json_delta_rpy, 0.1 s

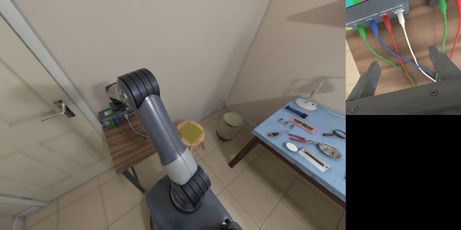R 647 94 180, 28 0 -96, 0 -100 0, 77. Base. Camera 8 111 743, 57 -37 -73, -54 -84 0

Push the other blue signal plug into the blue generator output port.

{"arm": {"position": {"x": -10.4, "y": -9.2, "z": 12.7}, "rotation": {"roll": -0.2, "pitch": 0.2, "yaw": 0.0}, "grip": 1.00}}
